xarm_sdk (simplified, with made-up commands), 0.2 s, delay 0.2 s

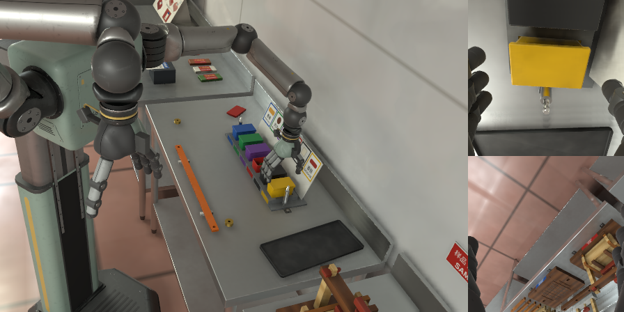R 455 -310 549, 0 0 -100, 0 100 0, 126, tips 0 -75 145, 23 74 147, 0 74 147, -23 74 147. L 492 472 114, 0 -1 -100, 64 76 0, 107, tips 0 63 145, 23 -61 147, 0 -62 147, -23 -61 147. Base. Camera 901 -799 1101, -35 73 -58, 86 50 11
right.set_servo_cartesian([455.1, -309.7, 549.0, 179.9, 0.0, 180.0])
right.set_gripper_position(850)
right.move_thumb(0.0, -75.3, 145.1)
right.move_index(23.0, 73.7, 146.7)
right.move_middle(0.0, 73.7, 146.7)
right.move_ring(-23.0, 73.7, 146.7)
left.set_servo_cartesian([491.8, 471.7, 113.6, -179.8, 0.3, 139.9])
left.set_gripper_position(723)
left.move_thumb(0.0, 63.4, 144.7)
left.move_index(23.0, -61.4, 147.1)
left.move_middle(0.0, -61.5, 146.8)
left.move_ring(-23.0, -61.3, 147.0)
base.move(0.0, 0.0, 0.0)

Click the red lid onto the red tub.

right.set_servo_cartesian([457.0, -311.5, 548.0, 179.9, 0.1, 180.0])
right.move_index(23.0, 73.6, 146.8)
right.move_middle(0.0, 73.6, 146.8)
right.move_ring(-23.0, 73.6, 146.8)
left.set_servo_cartesian([493.1, 470.4, 113.0, -179.7, 0.3, 139.9])
left.set_gripper_position(726)
left.move_thumb(0.0, 63.3, 144.8)
left.move_index(23.0, -61.1, 147.0)
left.move_middle(0.0, -61.1, 146.7)
left.move_ring(-23.0, -61.3, 146.9)
base.move(-6.8, 5.7, 0.0)
